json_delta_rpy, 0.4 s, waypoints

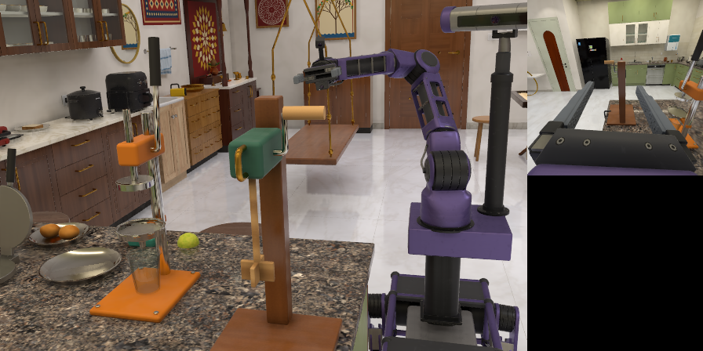R 269 -320 458, 100 7 3, 7 -99 -14, 80. Camera 1541 -68 576, -92 -29 -27, -28 96 -5

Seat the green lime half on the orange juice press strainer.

{"arm": {"position": {"x": -18.7, "y": -181.8, "z": -95.4}, "rotation": {"roll": 2.3, "pitch": 5.0, "yaw": -19.3}}}
